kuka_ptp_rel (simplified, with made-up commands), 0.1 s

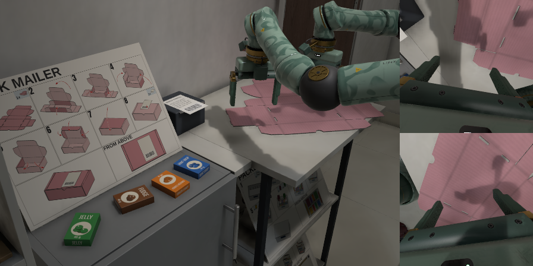R joints 84 9 -74 78 112 -120 13, 533 -4 90, 2 4 -100, 100 6 3, 110. L joints 78 23 -55 69 107 -132 42, 613 206 96, 2 3 -100, -66 -75 -4, 110. Torso joints 280. Base. Camera 72 1045 542, 58 -65 -49, -75 -66 -1

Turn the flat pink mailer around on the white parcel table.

R: PTP_REL {A1 0.24, A2 -0.10, A3 0.01, A4 -0.41, A5 0.69, A6 -1.15, A7 1.39}
